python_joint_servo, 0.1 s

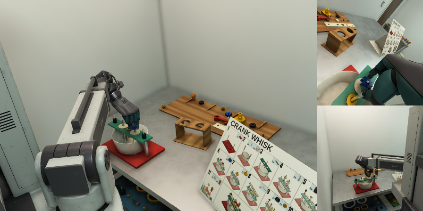R joints -59 91 58 -33 -111 119, 390 362 1005, 2 -2 -100, 40 -92 3, 8, tips 16 26 121, 16 67 123, 7 33 70, -8 29 64, -17 31 57. Torso joints 696. Base. Camera -63 -720 1701, 42 78 -47, 84 -52 -11
arm.servo_j([-1.025, 1.583, 0.058, -0.581, -1.939, 2.070])
arm.gripper.move(0.008)
arm.move_thumb(0.016, 0.026, 0.121)
arm.move_index(0.016, 0.067, 0.123)
arm.move_middle(0.007, 0.033, 0.070)
arm.move_ring(-0.008, 0.029, 0.064)
arm.move_little(-0.017, 0.031, 0.057)
torso.move(0.696)
base.move(0.000, 0.000, 0.000)

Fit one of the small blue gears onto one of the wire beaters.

arm.servo_j([-1.025, 1.573, 0.059, -0.579, -1.932, 2.076])
arm.gripper.move(0.000)
arm.move_thumb(0.017, 0.033, 0.120)
arm.move_index(0.016, 0.059, 0.122)
arm.move_middle(0.007, 0.033, 0.069)
arm.move_ring(-0.008, 0.029, 0.063)
arm.move_little(-0.016, 0.031, 0.057)
